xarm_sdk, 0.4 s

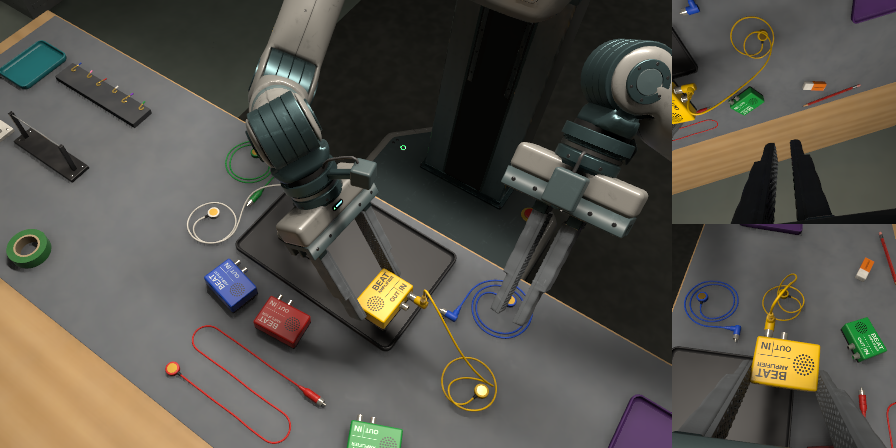R 628 130 111, 6 55 -83, 100 -5 4, 69. L 616 297 246, 70 6 -71, 6 99 14, 15. Camera 954 306 863, -43 -31 -85, -58 82 -1
right.set_servo_cartesian([628.0, 130.4, 110.8, 177.4, -33.6, 88.8])
right.set_gripper_position(458)
left.set_servo_cartesian([616.4, 297.5, 246.1, 168.5, 43.4, 168.5])
left.set_gripper_position(101)

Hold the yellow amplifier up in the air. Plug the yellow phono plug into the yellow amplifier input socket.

right.set_servo_cartesian([576.9, 62.6, 58.3, 179.8, -29.3, 88.7])
right.set_gripper_position(392)
left.set_servo_cartesian([616.9, 297.2, 246.5, 168.5, 43.4, 168.5])
